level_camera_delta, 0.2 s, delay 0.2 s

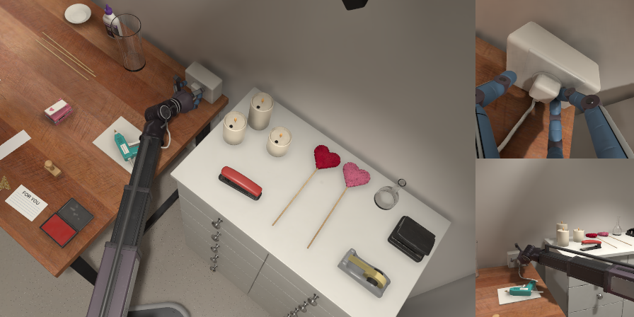R -55 1446 975, 53 47 71, 80 0 -60, 42, tips 0 -68 143, 8 5 147, -8 5 146. Camera 1509, 6 90 44, 100 -6 0

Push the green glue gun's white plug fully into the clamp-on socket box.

R499500501500500500491t500517502i502498501m498498502
